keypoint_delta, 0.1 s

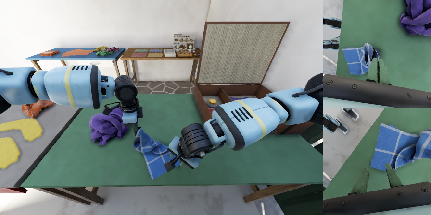R 68 474 200, -14 98 14, -80 -20 57, 41. L -121 400 313, 0 100 -1, -10 1 99, 2. Base. Head 0 41. Camera 1378, 0 66 75, 100 0 0

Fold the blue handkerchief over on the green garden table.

R482508496510500501491501488 L495508507500501505500501496 E500500
